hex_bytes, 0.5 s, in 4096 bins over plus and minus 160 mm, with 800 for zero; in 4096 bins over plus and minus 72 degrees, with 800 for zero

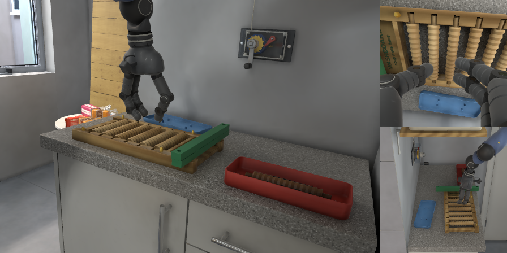R -97 196 759, 12 98 15, -88 4 47, 35, tips 0 -29 176, 15 28 178, -15 28 178. Base. Camera 291, 2 29 96, 100 -7 0

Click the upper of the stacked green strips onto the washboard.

7A31D97BE86D7247F9C48800800800800800800800800800800800800
